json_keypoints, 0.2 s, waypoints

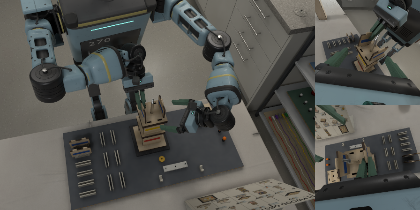R 438 15 308, 57 -4 -82, -8 -100 0, 6. L 526 94 333, -61 -60 -51, -71 71 0, 110. Base. Camera 984 -207 1250, -47 25 -84, 38 92 7
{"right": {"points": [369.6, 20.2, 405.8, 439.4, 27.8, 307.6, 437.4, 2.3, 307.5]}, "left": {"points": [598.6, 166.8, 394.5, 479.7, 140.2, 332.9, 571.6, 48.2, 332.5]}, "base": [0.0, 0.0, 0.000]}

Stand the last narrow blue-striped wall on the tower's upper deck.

{"right": {"points": [370.0, 22.6, 403.1, 439.3, 26.6, 304.6, 437.5, 6.7, 304.6]}, "left": {"points": [599.8, 166.0, 394.4, 481.0, 141.0, 332.0, 571.6, 47.8, 332.2]}, "base": [0.0, -0.2, 0.000]}
